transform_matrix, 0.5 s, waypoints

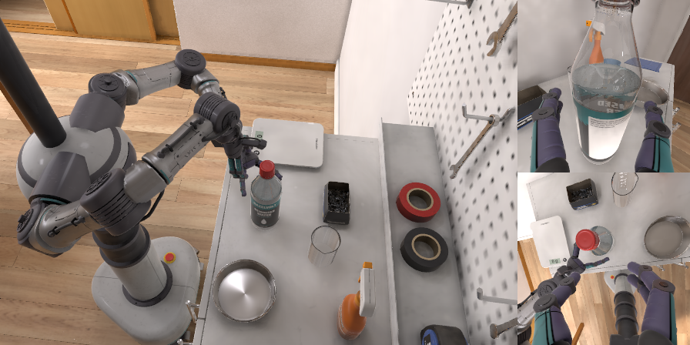R 385 -2 295, 25 13 -96, -9 -98 -15, 50, tips 0 -31 96, 8 30 97, -8 30 97. L 416 50 135, 57 -80 -17, -82 -58 0, 83, tips 0 50 96, 8 -49 97, -8 -49 97. Camera 462 -508 997, -5 57 -82, 99 11 1
right matrix: 0.964 -0.090 0.251 0.385 -0.125 -0.984 0.126 -0.002 0.236 -0.153 -0.960 0.295; gripper: 0.050; thumb: 0.000 -0.031 0.096; index: 0.008 0.030 0.097; middle: -0.008 0.030 0.097
left matrix: 0.099 -0.816 0.569 0.416 -0.139 -0.578 -0.804 0.050 0.985 0.000 -0.171 0.135; gripper: 0.083; thumb: 0.000 0.050 0.096; index: 0.008 -0.049 0.097; middle: -0.008 -0.049 0.097

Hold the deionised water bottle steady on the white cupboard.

right index: 0.008 0.031 0.097; middle: -0.008 0.031 0.097
left matrix: 0.100 -0.816 0.570 0.431 -0.139 -0.578 -0.804 0.028 0.985 0.001 -0.171 0.130; thumb: 0.000 0.049 0.096; index: 0.008 -0.048 0.097; middle: -0.008 -0.048 0.097
